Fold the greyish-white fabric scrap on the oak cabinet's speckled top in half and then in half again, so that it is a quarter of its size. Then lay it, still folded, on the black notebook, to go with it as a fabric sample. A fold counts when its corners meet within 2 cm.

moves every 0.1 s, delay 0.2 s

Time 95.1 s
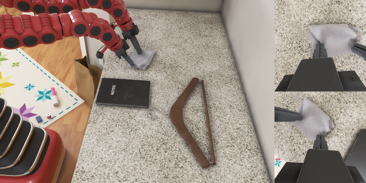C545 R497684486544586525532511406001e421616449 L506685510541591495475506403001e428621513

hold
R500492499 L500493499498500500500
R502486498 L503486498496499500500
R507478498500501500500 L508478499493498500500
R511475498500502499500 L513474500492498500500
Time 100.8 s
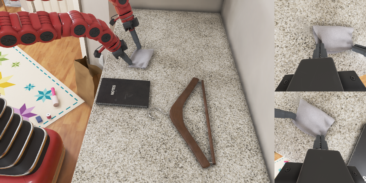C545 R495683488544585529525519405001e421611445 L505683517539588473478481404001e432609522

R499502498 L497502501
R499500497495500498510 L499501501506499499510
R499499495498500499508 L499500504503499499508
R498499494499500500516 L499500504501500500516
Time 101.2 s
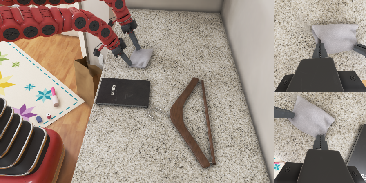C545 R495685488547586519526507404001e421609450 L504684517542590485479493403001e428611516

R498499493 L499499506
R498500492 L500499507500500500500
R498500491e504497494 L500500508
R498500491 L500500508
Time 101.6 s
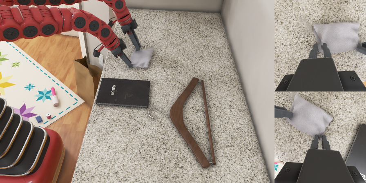C545 R495685486547586518526506404015e421609450 L505685518542590486479495402017e428612516

R498500491 L500500507
R498498492 L500498507
R498492493500500500500 L499492506
R498485495 L499485505500500500513
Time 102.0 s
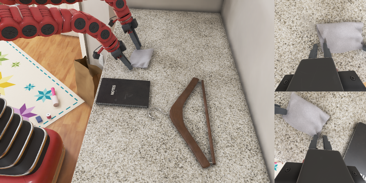C545 R495686483547586517526505404017e422607448 L505685521542590486479495402017e429612518

R497475496499498499500 L497474503501501499500
R495467496498496499500 L495467499502502499500
R494462495497495499500 L493463495503502499500
R494462491497495500500 L492463492504502499500e491491495
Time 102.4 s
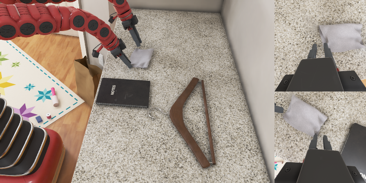C545 R494681482548586517527505404017e422604445 L505680523542590486478495402028e429610519

R495470487497496500500 L492470487e491498498
R497479485498497500500 L493479484503502500500e493505500
R498488488498498500500 L495488485e497506500
Le499505501
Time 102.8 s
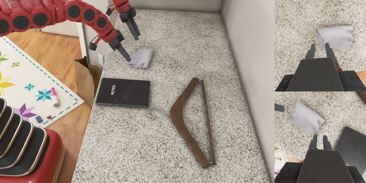C545 R493670479547586517532501405017e420596442 L503669520543590489477499403030e425607518

hold
hold
hold
hold
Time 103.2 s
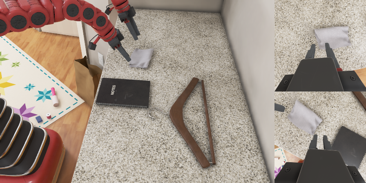C545 R493668476547587516533500405017e419595440 L503668517542590490476500403030e424609518

hold
Re498511500 Le502500500
R499498500e497518502
Re494522504
Re493523506
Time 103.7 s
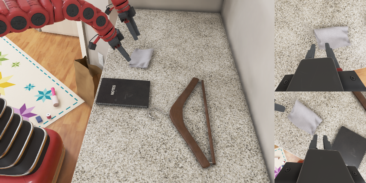C545 R493668477547587516533500406017e419595440 L502668517542590489475500403030e424609518

R499498499e493522509
Re493521511
Re493520513
Re493519514
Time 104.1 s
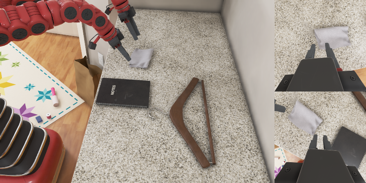C545 R493668477547587517533500406017e417602441 L502668518542590489475500403030e424609519

Re494519516
Re495517516
R499500499e496516516
Re496514514 L499498499500500500497
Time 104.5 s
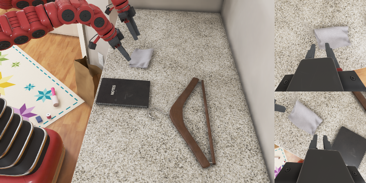C545 R493668476547587517533500406017e414608445 L502668518542590489475500403030e424609519

R500500492500501499500e498515510 L503503500499499500500
R503497482500503499500e499512503 L511510501498499500500
R506496466500506499500 L516521501496498500500
R509494453500509498500 L518531501495498501500
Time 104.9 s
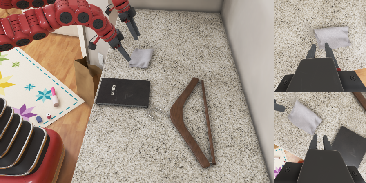C545 R493668476547587517533501405017e412613450 L503669518542590489476500403027e424609518

R510494442499510498500 L515536501496498500500
R510492436499511497500 L510535500498498500500
R507492433499512498500 L504530500
R505492431500512498500 L502523499
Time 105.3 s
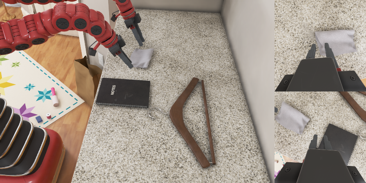C545 R496666461550586512524500403017e412616448 L509679518541590485478494403027e431609517

R503491430500513498500 L498517499
R501492430500512498500 L498509499
R499492430500512498500 L498503497
R497491429500512498500 L498502496499500500496
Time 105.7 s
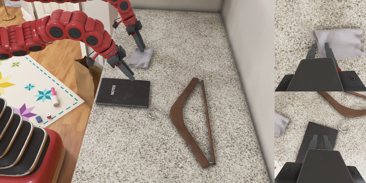C545 R498664439553584506511500401017e413618440 L510686518542590486479494402027e434611518

R495492431500512498500 L497502495
R493493431499512498500 L497502494499500501490
R490493431499513498500 L497502493
R487492432500512498500 L497502493500501500495
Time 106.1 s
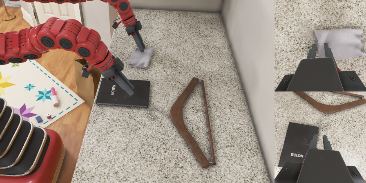C545 R497662417555583499498500400017e413619430 L510686518542590486479494402018e434611518

R486494436500512498500 L497502494
R485494441500511498500 L497502495500500500496
R486494450499509498500 L497502496
R487494457499508499500 L497502496499500501492
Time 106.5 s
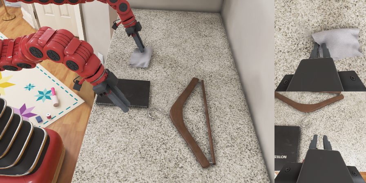C545 R493660395557582491485500401017e412620421 L510686516542589485478495403008e433612516

R491496469500506499500
L497500498
hold
hold
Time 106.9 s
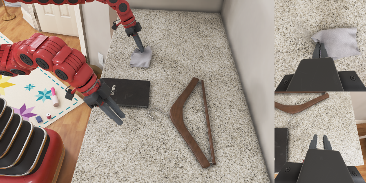C545 R490658382557581486476500403017e410621414 L509686515542589485478494403002e433612516

hold
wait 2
L497494497504499499500e500497488
L496488494508499498500e495496478
L496480489513500497500e489496469
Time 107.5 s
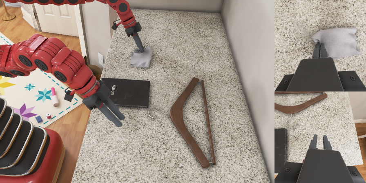C545 R490658381557581486475501403017e410621413 L509686515542590485478494403002e433612516

R498498499 L495475486516500497500e487497465
R498498500 L495472482518500496500
L494473480519500496500
L493476478519499496500
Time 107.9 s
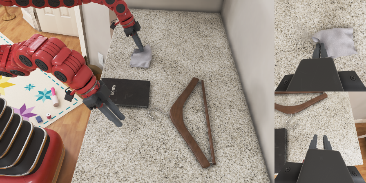C545 R490658381557581486475501403017e410621413 L508682512544590495478505403002e429611508

L494478476519499496500
L493484474519499496500
L493487473518500496500
L493492474516500496500
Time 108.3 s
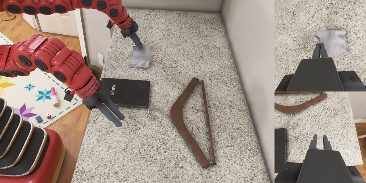C545 R490658381557581486475501403017e410621413 L507674505548587513479526406002e424613497

L494497479513500496500
L496499486509500497500
hold
L498499499
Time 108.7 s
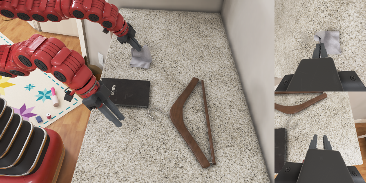C545 R490658381557581486475501403017e410621413 L505671497551581528480543412002e420616485

hold
hold
hold
hold
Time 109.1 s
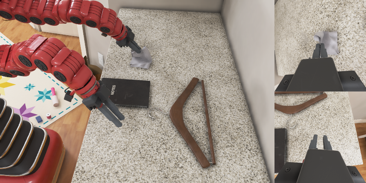C545 R490658381557581486475501403017e410621413 L505671495552579532481547414002e419617482

hold
L499500502
hold
hold
L499499502
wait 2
L498503496503498500500
L498507490505497499500
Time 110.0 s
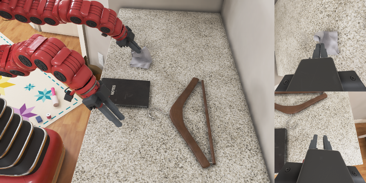C545 R490658381557581486475501403017e410621413 L505672495552579532481547414002e419617483

L497512484508497499500
L498514482510497498500
L498518483511497498500
L498520486511496498500
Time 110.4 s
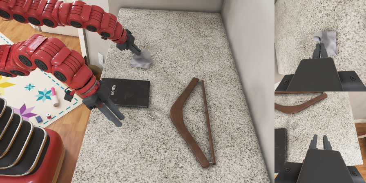C545 R490658381557581486475501403017e410621413 L505674493552577536483551416002e420617477

L497520490509496499500
L499513494507498498500
L501505497504500498500
hold
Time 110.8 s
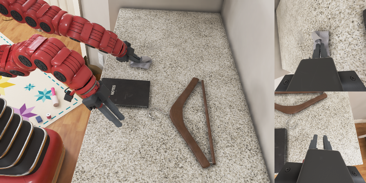C545 R490658381557581486475501403017e410621413 L504680489551572547488560421002e423617467

hold
R499498501 L498498502
L497498501500500500500
hold
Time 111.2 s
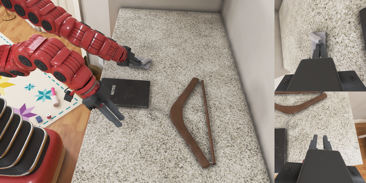C545 R489658380557581486475501403017e410621413 L505683487552569551489564424002e425616467

R499499501
L497497502
hold
hold
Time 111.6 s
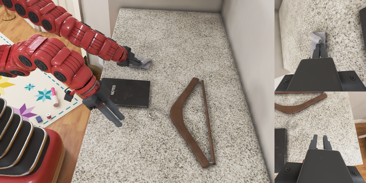C545 R490658381557581486475501403017e410621413 L505683487552569551489564424002e425616467

hold
hold
hold
L496498499500501500500e498498497
L496495497500503500500e493500494
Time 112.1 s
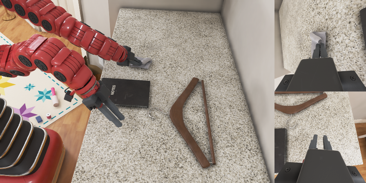C545 R490658381557581486475501403017e410621413 L505683487552569551489564424002e425616467

L495494495500505500500
L495494494500506500500
R499498501 L494498494501505500500
L495501495500505499500
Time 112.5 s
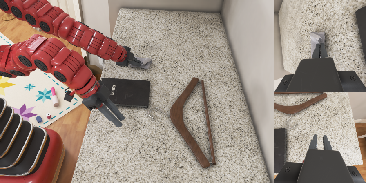C545 R490658381557581486475501403017e410621413 L504683485553569549486564424002e423616465

L497502497
hold
L498499500
hold
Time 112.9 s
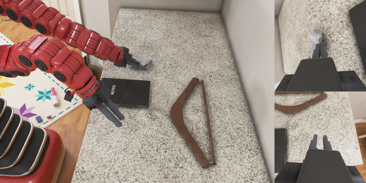C545 R490658381557581486475501403017e410621413 L504683484556569546483564425002e420616463

hold
L498500502
L498500502500500500510
L498500503500500500508
L498497503500500500512
